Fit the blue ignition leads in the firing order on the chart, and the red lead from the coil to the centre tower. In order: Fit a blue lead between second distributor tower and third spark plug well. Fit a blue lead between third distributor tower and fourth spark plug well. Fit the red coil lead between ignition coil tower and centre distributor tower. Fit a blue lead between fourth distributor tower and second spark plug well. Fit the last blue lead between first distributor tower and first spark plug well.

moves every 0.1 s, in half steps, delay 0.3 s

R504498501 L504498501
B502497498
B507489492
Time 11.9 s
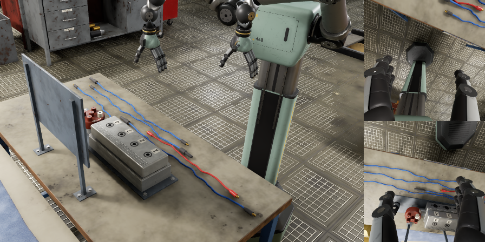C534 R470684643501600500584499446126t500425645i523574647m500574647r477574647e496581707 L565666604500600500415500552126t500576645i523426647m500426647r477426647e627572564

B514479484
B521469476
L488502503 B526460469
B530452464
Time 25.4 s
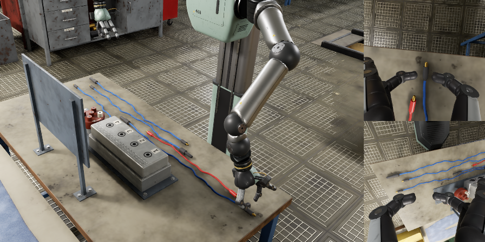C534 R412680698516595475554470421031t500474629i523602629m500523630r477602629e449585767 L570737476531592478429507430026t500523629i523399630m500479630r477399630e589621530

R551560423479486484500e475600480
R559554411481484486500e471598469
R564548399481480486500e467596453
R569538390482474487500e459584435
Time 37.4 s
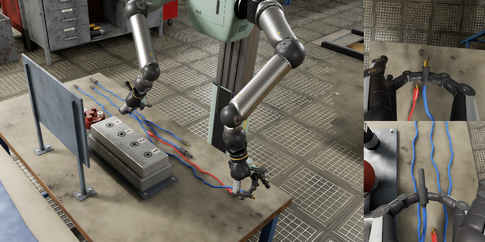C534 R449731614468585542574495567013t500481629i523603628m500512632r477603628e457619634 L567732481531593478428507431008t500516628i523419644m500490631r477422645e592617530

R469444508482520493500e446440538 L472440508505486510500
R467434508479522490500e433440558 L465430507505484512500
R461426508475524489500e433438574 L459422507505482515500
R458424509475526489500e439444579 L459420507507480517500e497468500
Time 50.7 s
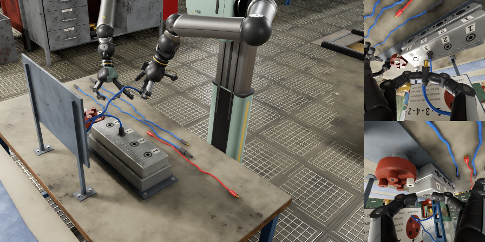C534 R425713610513579440599496517027t500477629i523601630m500521631r477601630e420610716 L464680565458591493515500401008t500516628i523396628m500490631r477397628e554601534

R444520592527482505500e500498500 L412538546496492517500
R445520593527484505500e497502495 L412540543496492520500
R444520592526484507500 L411540542496492520500
R444520592526482507500 L413540539496492520500e439542555
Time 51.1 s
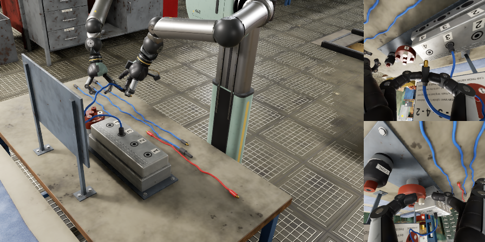C534 R412718630518589458596494529027t500477629i523601630m500521631r477601630e421609720 L444688577451586489520499402008t500516628i523396628m500490631r477397628e536608542

R445520590526482507500e497506479 L419540533495492524500e450540552
R445520590527484508500e499516480 L430538526492494530500e465542544
R448522590526484510500e498514477 L454530513492496530500
R448520590526482510500e498518475 L477522502492498527500
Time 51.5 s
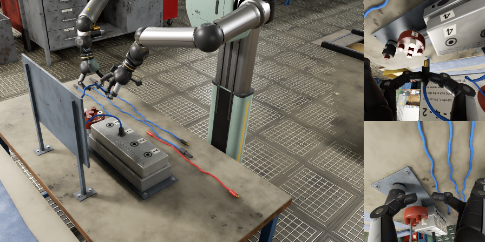C534 R399723651518596478591492540027t500477629i523601630m500521631r477601630e421609719 L424697586440578483526499403008t500516628i523396628m500490631r477397628e523617554

R450520591526482510500e500522476 L490516494492500525500
R448520590525482511500e498528477 L494514492492502525500
R448520590525482511500e500528476 L495512493493500523500
R451520587523484510500e501528474 L494514495493500523500
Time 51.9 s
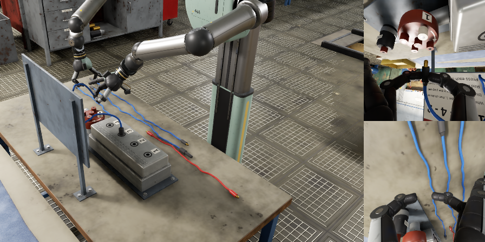C534 R387728672514599498586489550027t500477629i523601630m500521631r477601630e421612716 L414703589426564477529499404008t500516628i523396628m500490631r477397628e521623558

R454518577521486510500e503530479 L493516496493500523500
R462516568519488509500e504526477 L494514495493500523500
R471512552515490507500 L494514495494500522500e485526527
R480506538510492506500 L494514495494500522500e495538524
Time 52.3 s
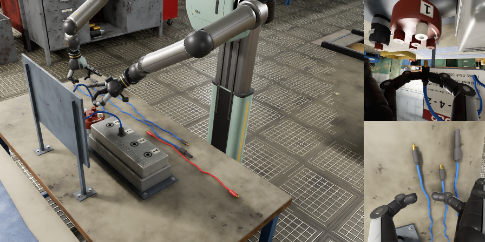C534 R375733692506598517580485558027t500477629i523601630m500521631r477601630e421618713 L411706588416549474529499404008t500516628i523396628m500490631r477397628e519624560

R493502520 L495514496494500519500e493542526
L495508496494500516500e495534524
R503496500502500501500 L498502499496500510500
hold
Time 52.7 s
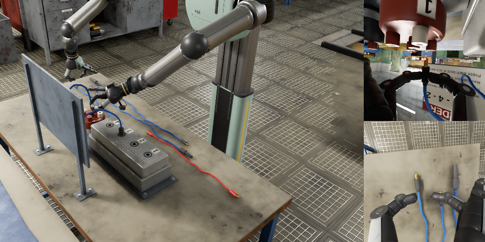C534 R369736702501596526576482562027t500477629i523601630m500521631r477601630e421620711 L409710587410534473529499404008t500516628i523396628m500490631r477397628e517631565

R504498501
hold
hold
hold
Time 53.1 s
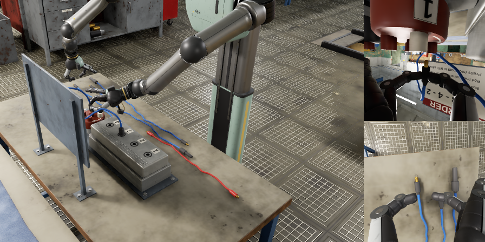C534 R368736702500596527576482562027t500477629i523601630m500521631r477601630e421620711 L408710587408528472529499404008t500516628i523396628m500490631r477397628e517633567

R506496500 L504498498
R507496498 L505498497
hold
R504496498
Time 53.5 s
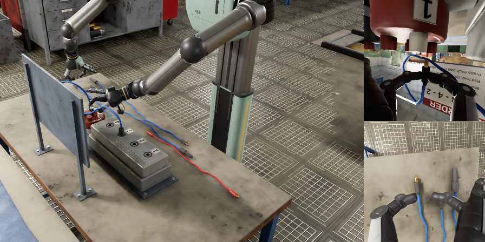C534 R369736702500596527576482562027t500477629i523601630m500521631r477601630e421620711 L408710587408528472529499404008t500516628i523396628m500490631r477397628e517633567

hold
hold
hold
hold
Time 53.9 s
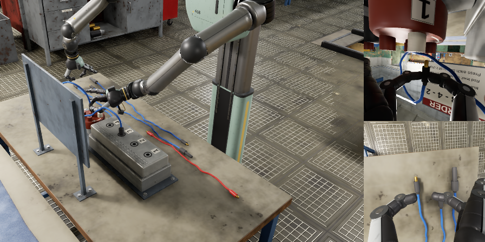C534 R369736702500596527576482562027t500477629i523601630m500521631r477601630e421620711 L408710586408528472529499404008t500516628i523396628m500490631r477397628e517633567

hold
hold
hold
hold
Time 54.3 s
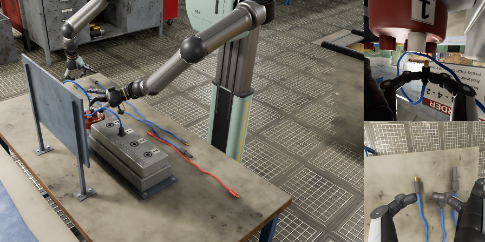C534 R369736702500596527576482562027t500477629i523601630m500521631r477601630e421620711 L408710586408528472529499404008t500516628i523396628m500490631r477397628e517633567

L501500496500500503500
L499504492e505520504
L499508489502500504500e510526504
L499506489502500504500e506524505
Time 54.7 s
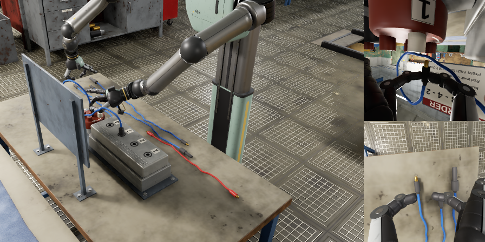C534 R369736702500596527576482562027t500477629i523601630m500521631r477601630e421620711 L408710586408527472529499404008t500516628i523396628m500490631r477397628e517633567

Le505516504
hold
R504496501
hold
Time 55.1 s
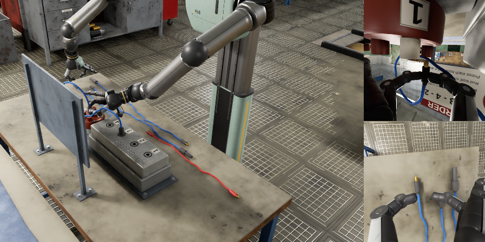C534 R369736702500596527576482562027t500477629i523601630m500521631r477601630e421620711 L407712584407526472529500404008t500516628i523396628m500490631r477397628e518637567

hold
L503498500
hold
hold
hold
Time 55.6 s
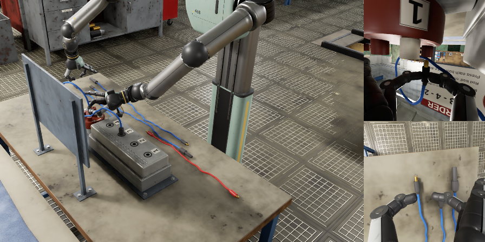C534 R369736702500596527576482562027t500477629i523601630m500521631r477601630e421620711 L407712584407526472529500404008t500516628i523396628m500490631r477397628e518637567

hold
L500504500500500503500
L499510502e502524513
L502510501499500502500e504526511
L503506497e508522507
hold
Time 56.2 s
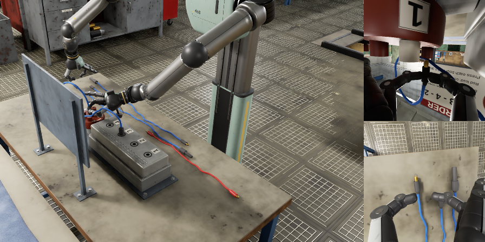C534 R369736702500596527576482562027t500477629i523601630m500521631r477601630e421620711 L407714585407525472529501404008t500516628i523396628m500490631r477397628e519639568

hold
hold
hold
L503500500501500498500
